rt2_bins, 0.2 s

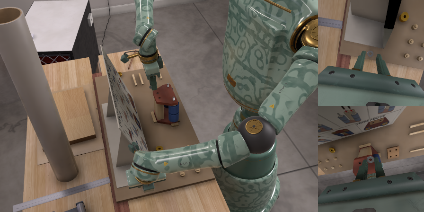R 416 -105 165, -8 2 -100, -10 -99 -1, 20. L 558 225 58, -4 -35 -93, -100 9 0, 32. Base. Camera 679 791 959, -21 -68 -70, -94 33 -3

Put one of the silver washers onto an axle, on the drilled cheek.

0 102 124 133 128 129 129 255 128 128 128 128 128 128 182 128 128 128
